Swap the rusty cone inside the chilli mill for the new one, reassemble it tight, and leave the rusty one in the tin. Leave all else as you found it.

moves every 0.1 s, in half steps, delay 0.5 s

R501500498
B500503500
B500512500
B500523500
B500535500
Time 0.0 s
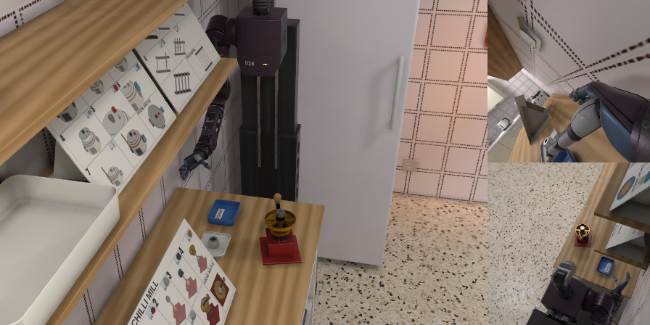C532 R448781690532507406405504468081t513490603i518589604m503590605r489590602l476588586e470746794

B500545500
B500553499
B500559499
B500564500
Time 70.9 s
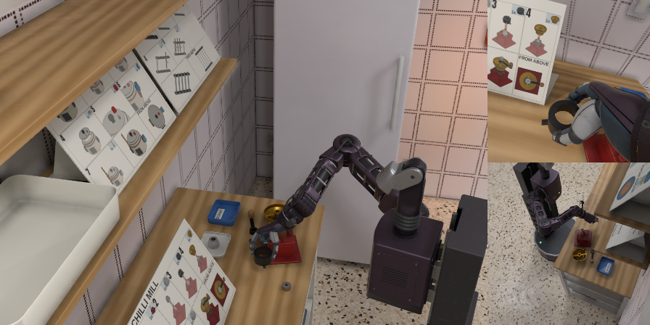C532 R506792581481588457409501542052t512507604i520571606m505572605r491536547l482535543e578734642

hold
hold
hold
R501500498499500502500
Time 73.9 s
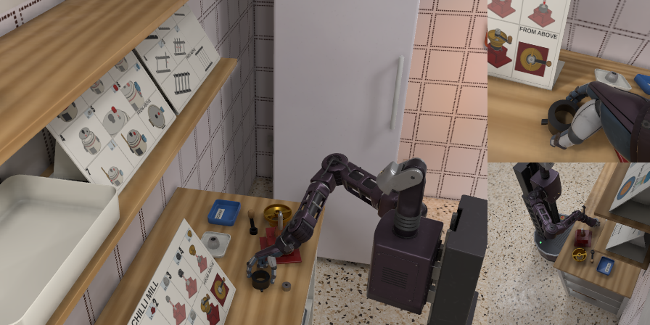C532 R504811577480587456409500542064t512500604i520577606m505578605r492534554l481533548e571751640

R520414538e558436519
R525416550503500502500e570436518
R530420558504500500500
R535428565504500500500
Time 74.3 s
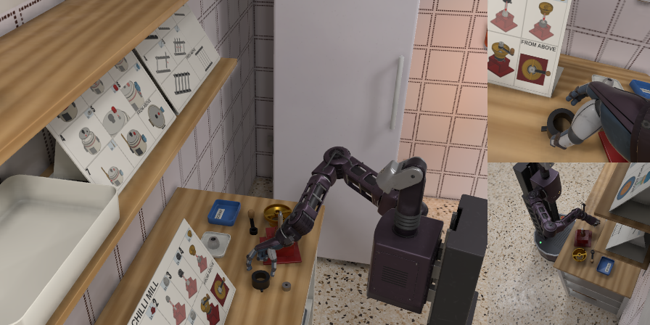C532 R504801578480587456409500542064t512500604i520577606m505578605r492534555l482533549e571745640

R537434573504500500500
R539444579504500500500
R539450581504500500500
R539454579504500500500
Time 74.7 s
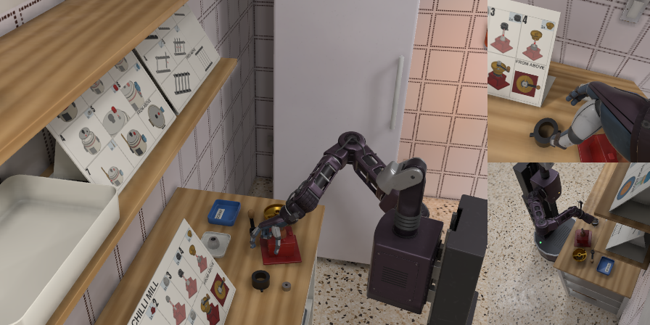C532 R508785586479588457409498542064t512500604i520577606m505578605r492534555l482533550e582733643

R535462570503500502500e574506507
R525484550503500502500e550512505
R514508528
R505514512
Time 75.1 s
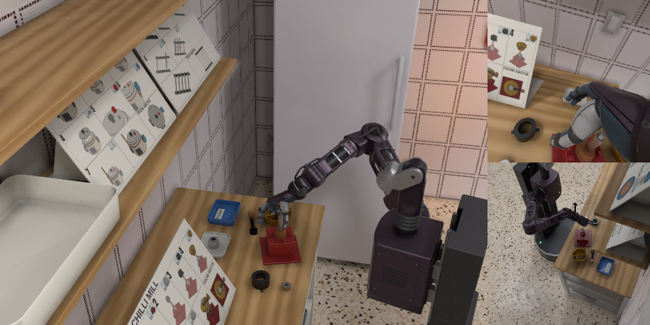C532 R516772602478589460409497542064t512500604i520577606m505578605r492534555l482533550e600727647

hold
hold
hold
R501520498t500505500i500491500m500495500
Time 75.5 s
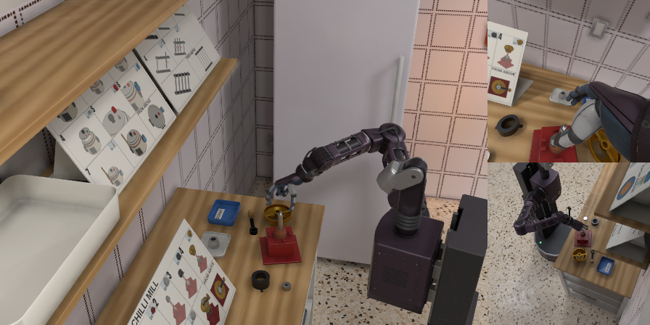C532 R522767614477589462409495542064t512500604i520577606m505578605r492534555l482533550e614729649

R500542500
R500558500t500505500i500497500m500495500
R499562497t500505500i500497500m500495500
R500566496t500505500m500495500
R500564496t500501500i500501500m500499500
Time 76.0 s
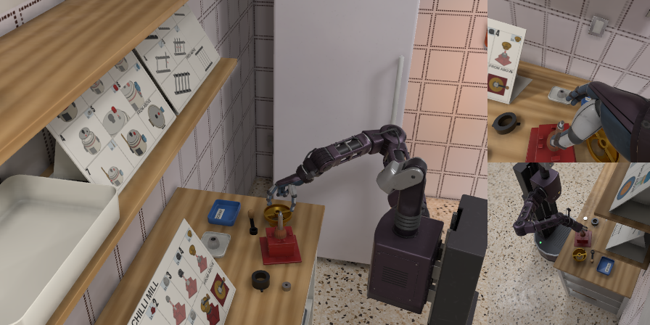C532 R522768616477590462409495542064t512500604i520577606m505578605r492534555l482533550e615731650

R501562498t500506500i500498500m500497500e494520503
R501558498t500501500i500500499m500499500
R499546497t501506500i499496500m500496500
R499534497t500499500i500499500m500500499
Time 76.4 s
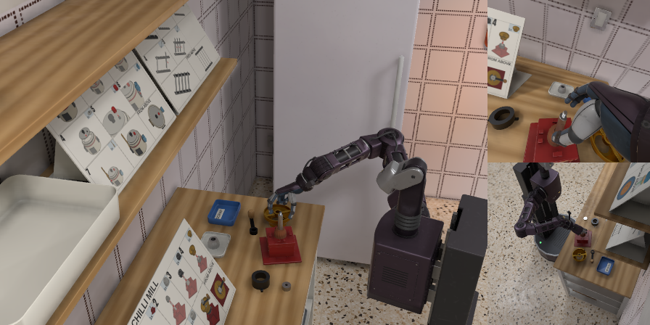C532 R522778616477590462409495542053t512506604i520571606m505572605r492534555l482533550e615735651

R499518497
R501508498t500498500i500501500m500501500
hold
hold
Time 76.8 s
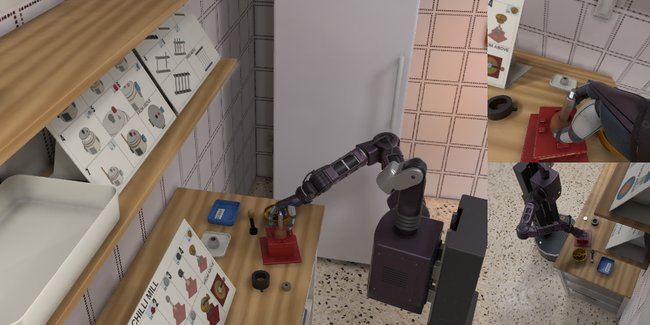C532 R522791616477590462409495542045t512511604i520568606m505568606r492534555l482533550e613740652

Rt500505500i500495500m500495500
hold
Ri500495500m500495500
Rt500499500m500495500
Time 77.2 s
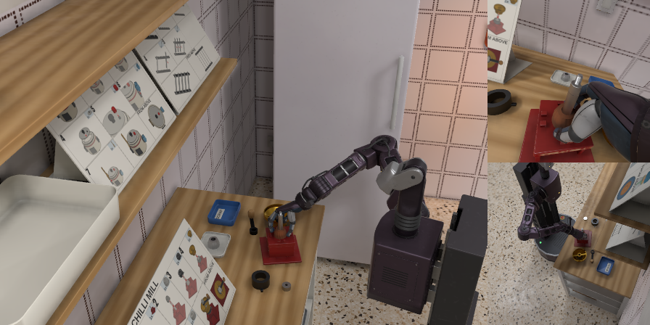C532 R522796616477590462409495542044t513511604i520567606m505568605r492534555l482533550e612742652

Ri500499500m500495500
Rt500504499i500497499m500499499
Rt500512498i500495499m500497499r500500498l500500499
Rt501518497i499492499m500493498l501500498
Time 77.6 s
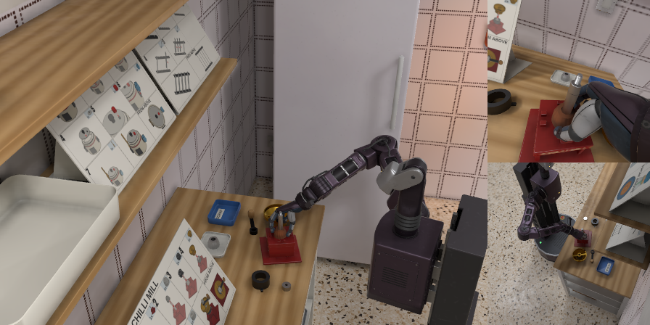C532 R522796616477590462409495542038t513513605i520564606m505564605r492534555l482533550e612742652

Ri499491499m500492498r500500498
Rt501514498r500500498l501500498
R499494497t501511499i499492499m500494499r500500498l500500498
R499476497r500500498
R499452497t501512498r500500498l500500498
R499436497t502514497m500494498r500500498
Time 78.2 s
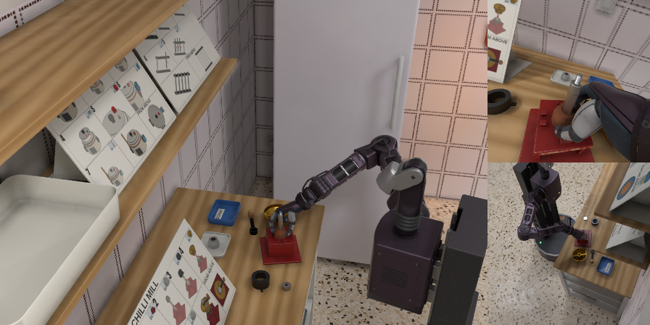C532 R522796616477590462409495542035t513515604i520563605m505562605r492534554l482533548e612742652

R501428498t502516497i499492498m500493498r500500498l500501498
R501428498t502518497i499491498r500500498
R501428498r500501498l500501498e509464491
R499428497e507466492
R499428497l500501499e505470491
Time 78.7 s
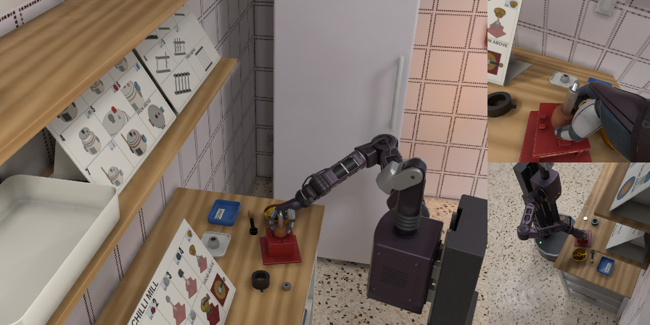C532 R522792616477590462410495542036t512514605i520562606m505562605r492534551l482533546e613740652

R498428499
R493432505500502500500r500501499
R472460526500510500500
R450494548501518498500
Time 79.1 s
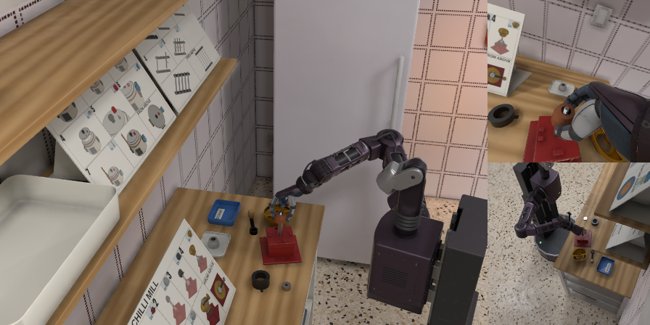C532 R522778616477590462410495542035t513514605i520562605m505562605r492534549l482534544e615735651

R435528564501522498500
R429548570500524500500e450506500
R430558573501526503500e445508497
R431560571502528501500
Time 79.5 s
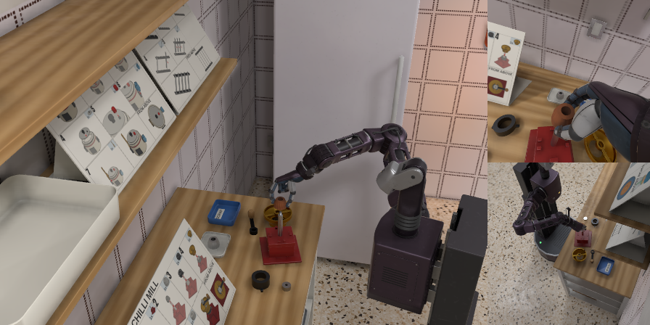C532 R522764616477590462410495543035t513514605i520562605m505562605r492535548l482535543e616729649

R432560570502526501500
R429560570502526501500
R430560573502526501500
R431558571502526501500e425530483
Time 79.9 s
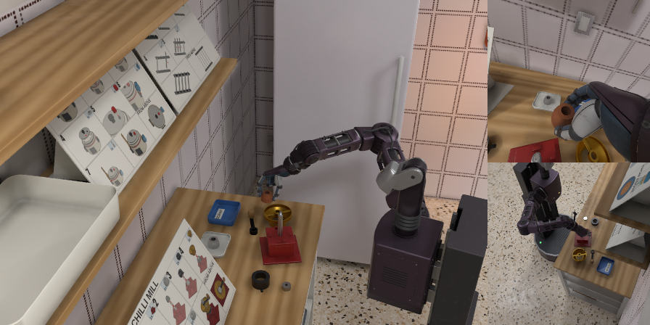C532 R510767628473590465416496554035t513514605i520562605m505562605r492536547l482535543e607729649

R432558570502526501500e421534477
R432558570501528503500e418540470
R432558570502526501500
R437554564502524501500
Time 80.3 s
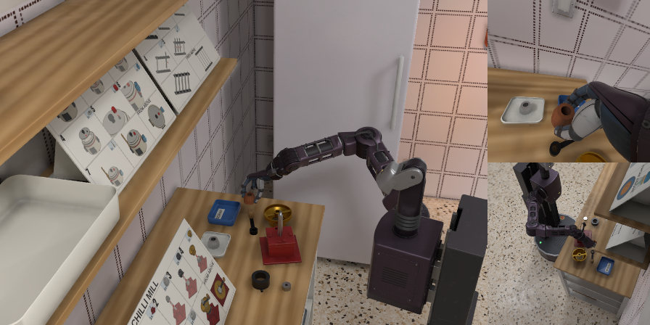C532 R496779643467590470427496568035t513514605i520562605m505562605r492536547l482535543e594732648

R456552542503518502500
R477544521
R493526508502504501500
hold
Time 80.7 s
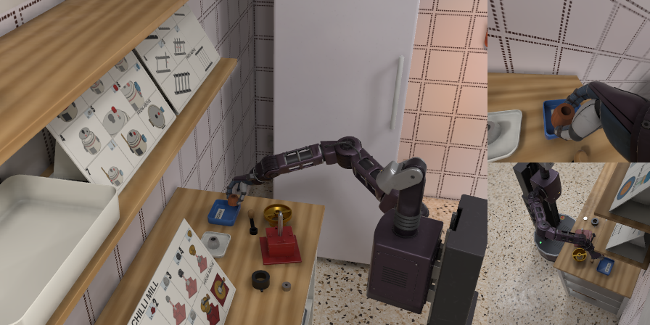C532 R482791657463590476440496580035t513514605i520562605m505562605r492536547l482535543e578739643

hold
hold
R502498497502500501500
hold
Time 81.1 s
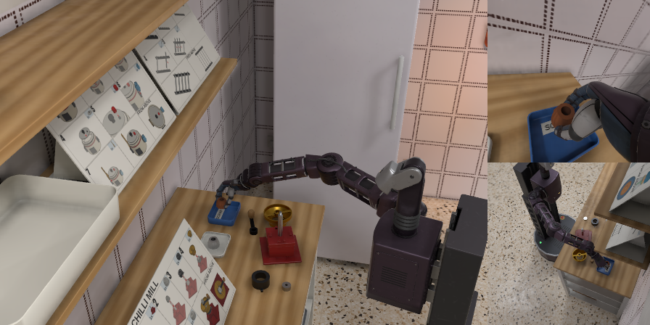C532 R472802667460590481450495586035t513514605i520562605m505562605r492536547l482535543e566749636

R504506497
R506524497498500499500
R507540495
R505542496
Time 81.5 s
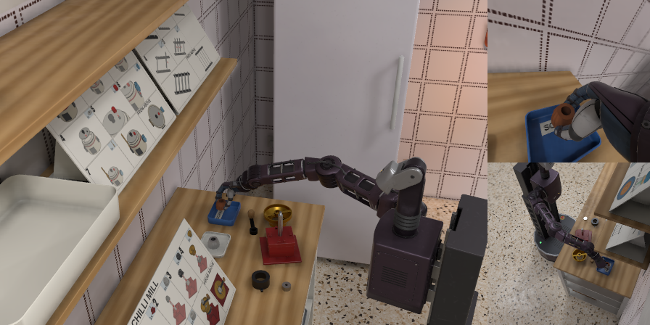C532 R472803668460590482450495587035t513514605i520562605m505562605r492536547l482535543e565751636

R502530497
R502512497
hold
hold
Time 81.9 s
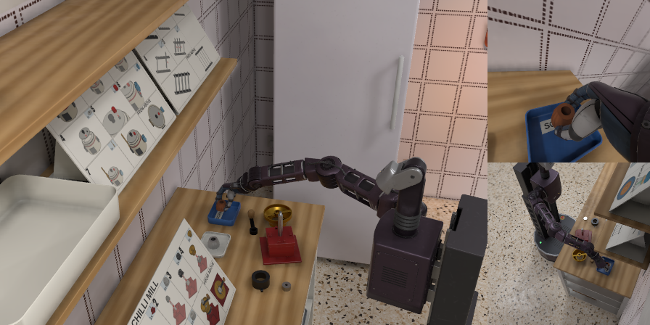C532 R472805667460590482450495587035t513514605i520562605m505562605r492536547l482535543e565752636

hold
R501498498t502513498i499493499m499495499
Rt501504500i500498500m500498500
Rt500499500i500501500m500501500
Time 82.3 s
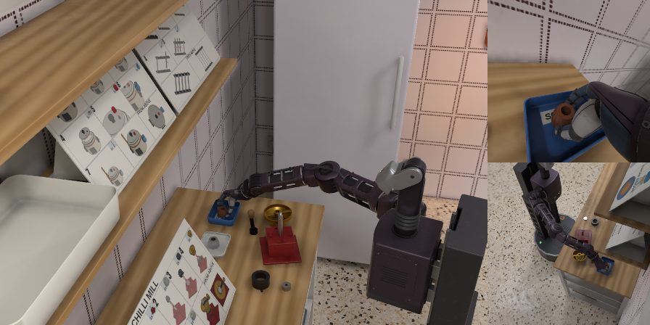C532 R473812667460590481450496587035t513514605i520562605m505562605r492536547l482535543e565756635

Rt500497500i500503500m501503500
Rt500495500i500505500m500505500
Rt500492500i500509500m500510500r500500501l501498502
Rt500494500m500508500r500498505l500499502
Rt500497500i500504500r500499504l500498505
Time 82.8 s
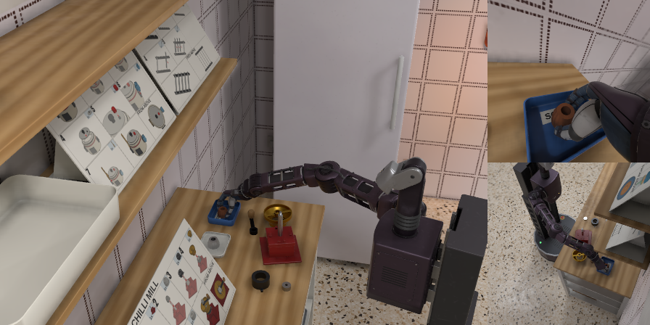C532 R473812667460590481450496587038t513512605i520563606m505563606r492536547l482535543e565756635

Rl500500503
Rt500501500r500500502l500500502
Rl500500501
Rr500500502l500500501
R502494497l500500501
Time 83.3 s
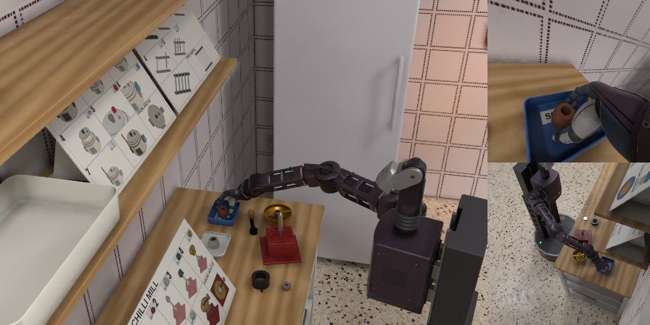C532 R473812667460590481450496587054t513506605i520572606m505572606r492535550l482534545e565756635

R502472497r500500502l500500501
R500448496
R500430488500496500500r500499502l501499502e510458508
R497426477500490500500e506454506
R491448454500476500500
R487478433500466500500
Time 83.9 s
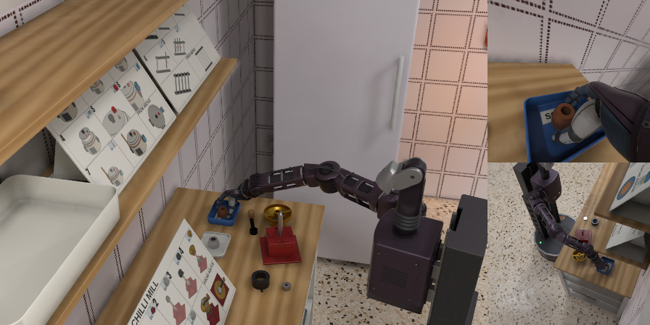C532 R473812667460590481450496587053t513506605i520572606m505572605r492534553l482533548e565756635

R485498423500460500500
R484502422500458500500
R485500421500458500500
R484502418500456500500
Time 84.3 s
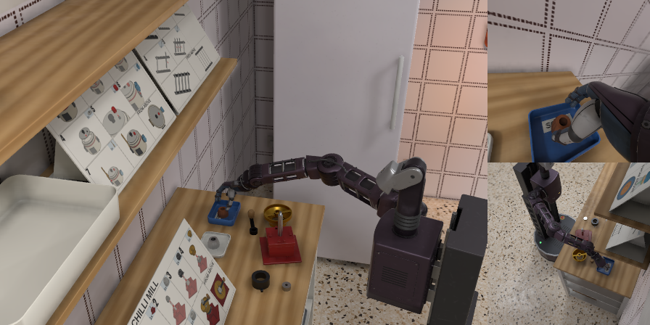C532 R473800666460590480448496585053t513506605i520572606m505572605r492534555l482533550e566748637

R483502420499458502500
R483502420499458502500
R484502422502460501500
R485504428502462501500e473516478
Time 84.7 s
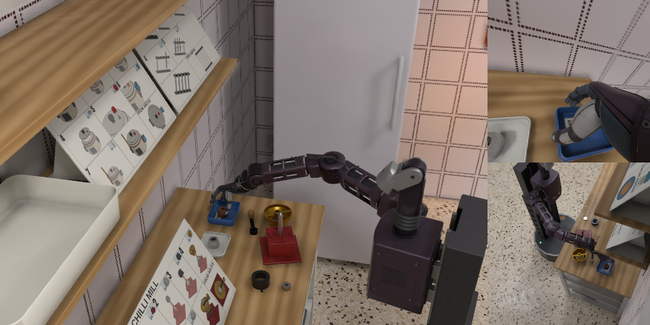C532 R470798652467590471428496570053t513506605i520572606m505572605r492533556l482532550e567748637

R491516447500472500500
R493526467499482502500
R499522486
R499508493500498500500
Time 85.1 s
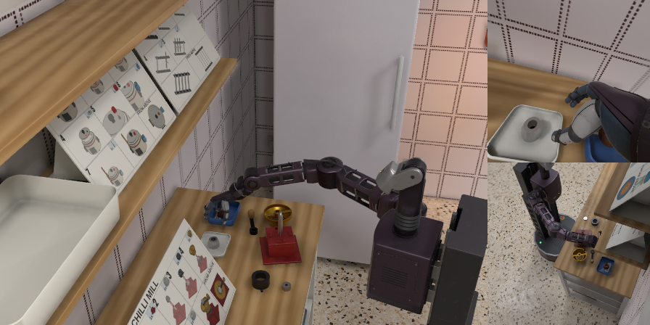C532 R466798636476590463411496546053t513506605i520572606m506572605r492533556l482532550e564752635

R502500497
hold
hold
R504520497
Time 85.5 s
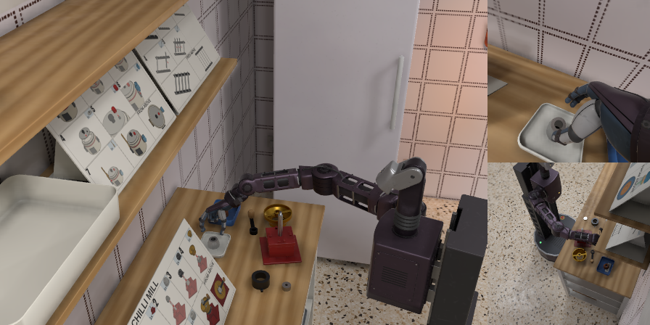C532 R464801625484590459404495527053t513506605i520572606m506572605r492533556l482532550e560756632

R505540496
R505550496
R502540497
R502524497
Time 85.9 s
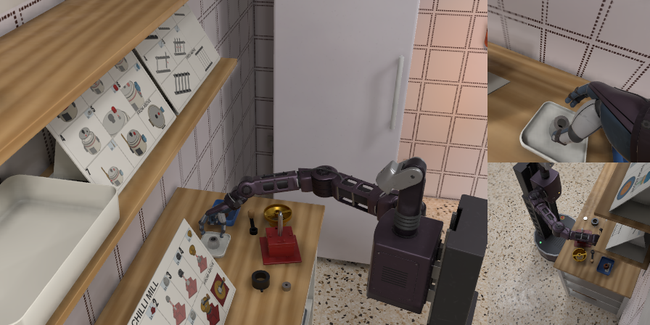C532 R464803625484590459404495526053t513506605i520572606m505572605r492533556l482532550e560757631

hold
hold
Rt500503500i500499500m500497500
Rt500510499i500496499m500494499r500500498l500500498
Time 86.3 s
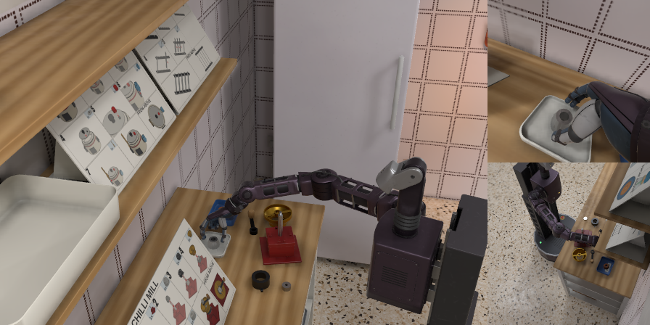C532 R465809624484590459404495526053t513506605i520572606m506572605r492533556l482532550e560761631

Rt501516498i499493499m500491498
Rt501516497i499491499m499490498r500500497l501500498
Rt501515497i499490499m500490498l501500498
Ri500491499m500490499r500500498
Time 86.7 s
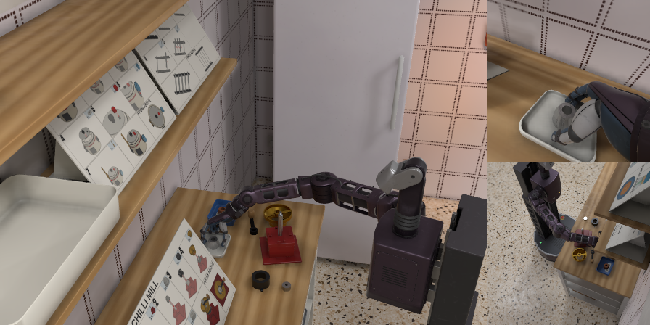C532 R465812624484590459404495526053t513506605i520572606m506572605r492533556l482532550e560763630

Rt500513498r500500498l500500498
Rt500514497r500500498l500500498
R501494498r500500498
R505474498t501515497r500500498l500500498
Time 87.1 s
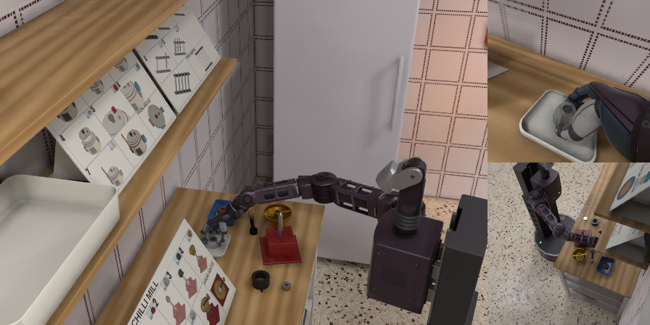C532 R465812624484590459404495526036t513517604i519566605m505565604r492533553l483532548e560763630

R512450500
R529426505500502500500r500501498l500501499e535444536
R547412510500504500500
R561406513500504500500
R567408515500504500500
R569408516500504500500r499501499l500501499
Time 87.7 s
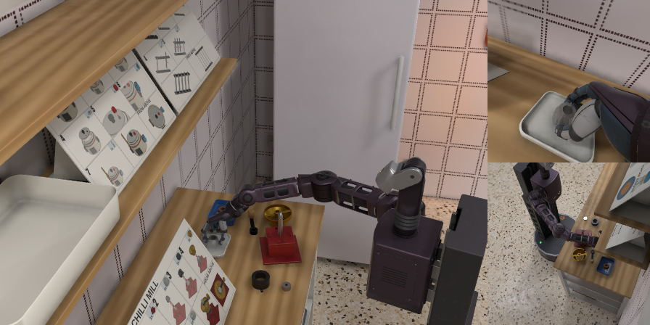C532 R465809625484590459404495526036t513516604i520564605m506564605r492533550l482533545e560762631

R570408514500506500500
R572408510498506499500e571448525
R576414503498506499500e575452521
R585426490500506500500e581460520
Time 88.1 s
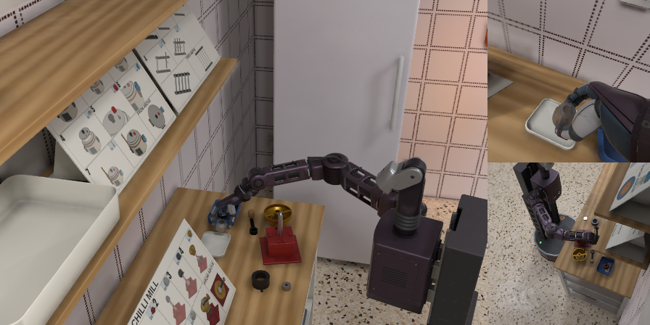C532 R475793627483590459404495529036t513516604i520564605m506564605r492534548l482533544e570750639

R595440477500506500500e586472518
R599460461500506500500e588482515
R600478448499508497500
R594492442499508497500
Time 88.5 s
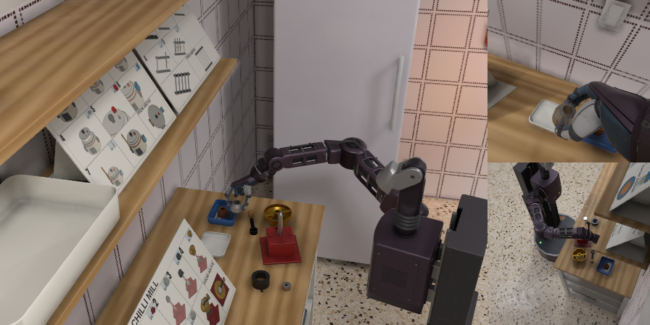C532 R488776630481590460406495533036t513516604i520564605m506564605r491535548l482534543e584740646

R586500445498506499500
R562514459500504500500
R537524475
R513520489
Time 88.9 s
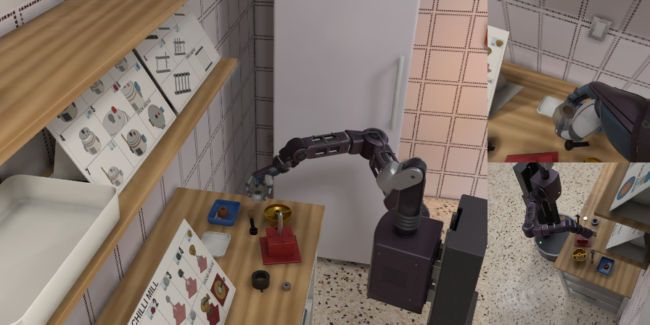C532 R507766625479590461408494538036t513516604i520564605m506564605r491535548l482534543e601733649

Rt503515497r500501499l500501500
hold
hold
R500498496501500498500
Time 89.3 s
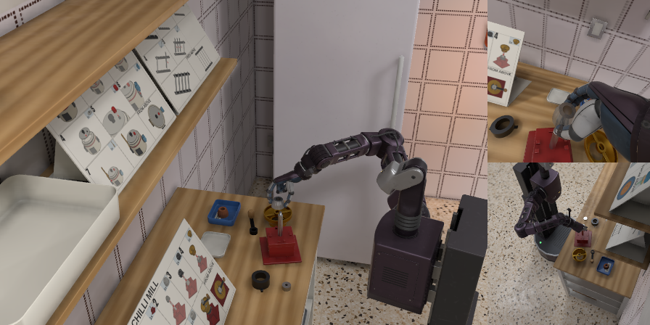C532 R521767617477590462409494542036t513516604i520564605m506564605r491535548l482534543e614735651

R501498494505500496500
R501500494507500495500
R503504495507500495500
R502506497
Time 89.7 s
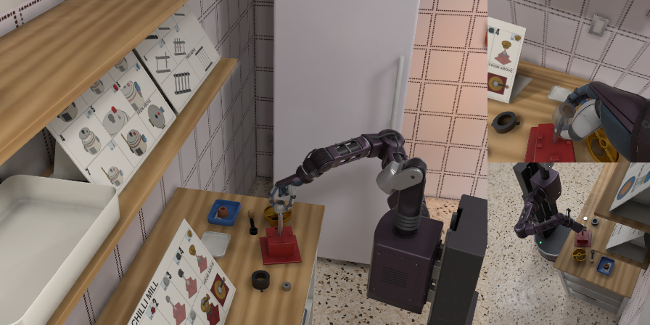C532 R522769616477590462409495542036t514516604i520564605m506564605r491536547l482535543e615736651

R501508498
R501510498t500515497
R501510498
R499510497
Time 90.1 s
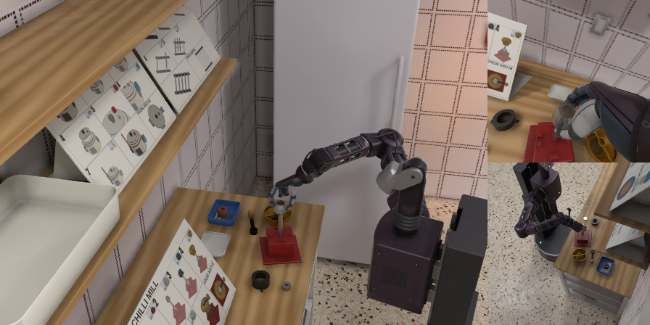C532 R522769615480591465409496542036t514516604i520564605m506563605r491536547l482535543e614735651

R499510497
R500512496
R502512497e504500500
R501510498
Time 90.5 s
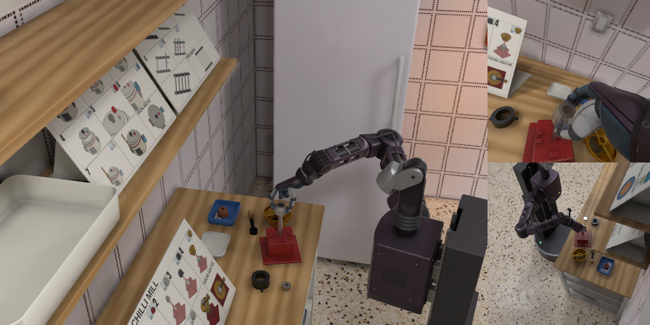C532 R523772616481592466409496542036t514516604i520564605m506563605r491536547l482535543e613735651

R501506498
R499504497
hold
hold
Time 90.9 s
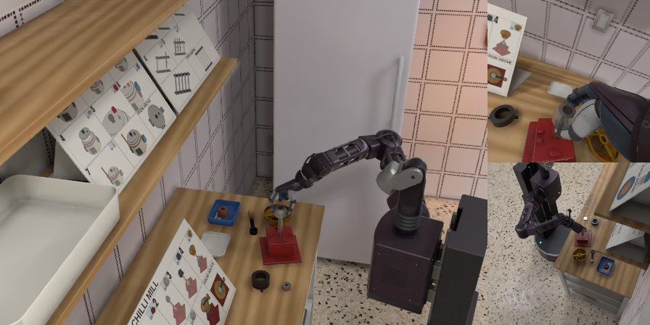C532 R523774615481592466409496541036t514516604i520564605m506563605r491536547l482535543e613736651

hold
R501514498501500503500
R501530498m500491497
R501546498
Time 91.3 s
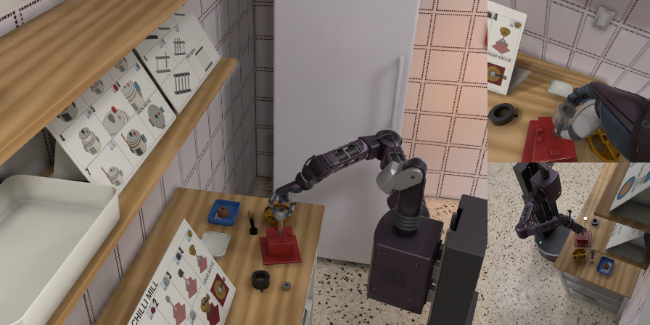C532 R523776615481592466409496542036t514516604i520564605m506564605r491536547l482535543e613736651

R499552497
R500558496
R502558497
R501550498
R501540498e499512502
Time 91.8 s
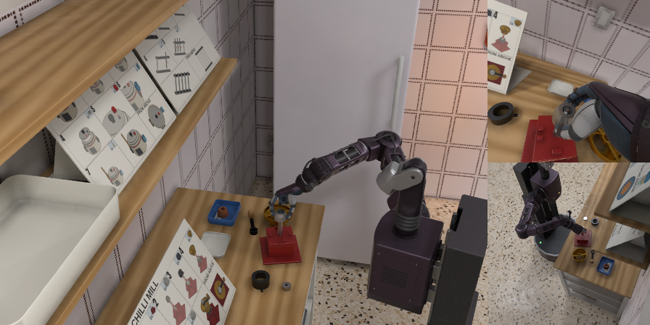C532 R523779616480592466409495542036t514516604i520564605m506563605r491536547l482535543e613738651

R500522496
hold
hold
R501498498
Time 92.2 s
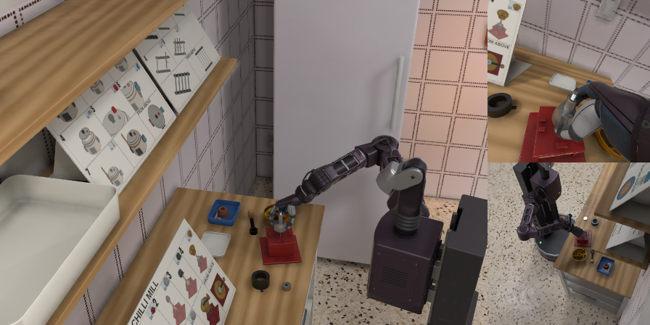C532 R522790615480592466409495541036t514515604i520564605m506563605r491536547l482535543e612743652

hold
Rt500508499i499497500m500496499
Rt499500500i500499500m500499500
Rt500498500i500502500m500502500
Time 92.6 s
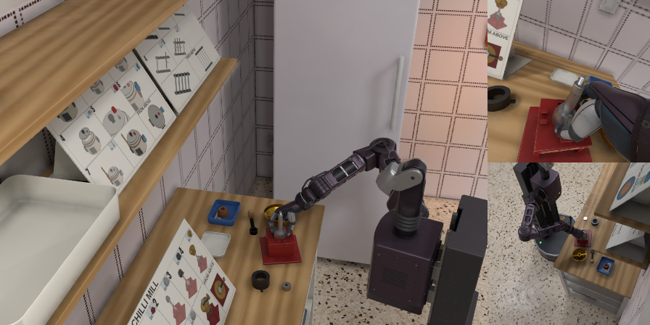C532 R522796615479592466409495542036t514515604i520564605m506563605r491536547l482535543e612745652

Rt500496500i500504500m500504500
Rt500489500i500511500m500511500r500500501l500500501
Rt500483500i500515500m500516500r500497503l500498504
Rt500487500i500511500m500512500r500498505l500499503
Rr500499503l501498505
Rt499499500r500500502
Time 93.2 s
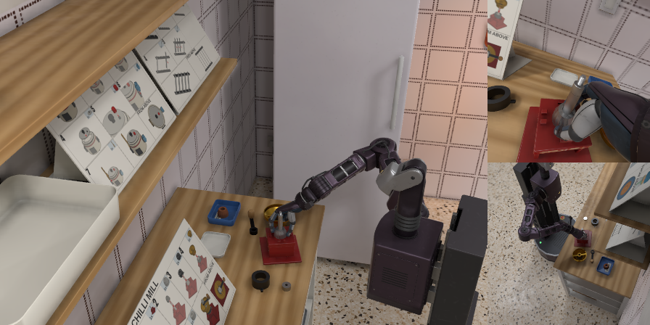C532 R522795615479592466409495542039t513513604i520566605m506565605r491536547l482535543e612745652

Rr500500502
hold
Rr500500502l500500501
Rr500500502
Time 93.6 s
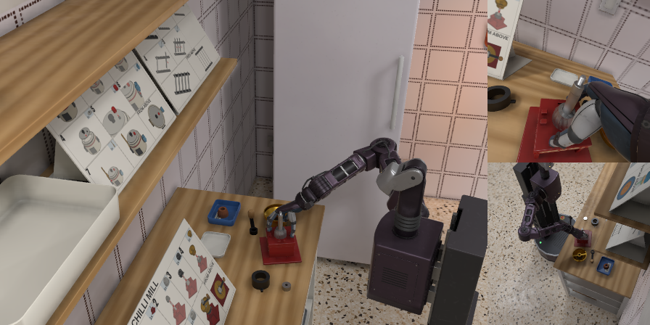C532 R523795615479592466409495542069t513498605i520580605m506580605r492534551l481534546e612745652

hold
R499486497r500500502
R499462497
R499440497
R501426498
R499420497
R499420497
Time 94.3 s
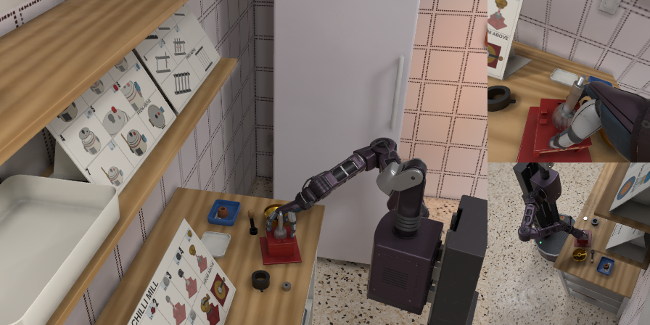C532 R523795615479592466409495542069t512498605i520580605m506580605r492534554l482533550e612745652

R499418497e506464494
R499420497e504462493
R494438483
R481468460498500499500
